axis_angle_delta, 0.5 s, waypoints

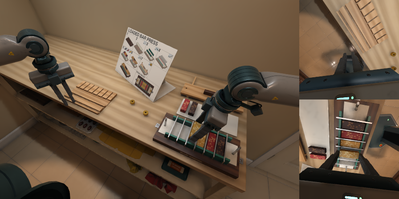R 468 -71 94, 3 22 -98, -98 18 0, 80. L 430 490 125, 0 0 -100, 80 -59 0, 20. Base. Camera 132 25 564, 67 20 -72, 29 -96 0

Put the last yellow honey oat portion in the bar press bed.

right position: 0.0 -0.2 -0.5; rotation: 0.98 0.17 0.07 0.1; gripper: 7.7
left position: 0.0 0.0 0.0
base: 0.0 0.0 0.0
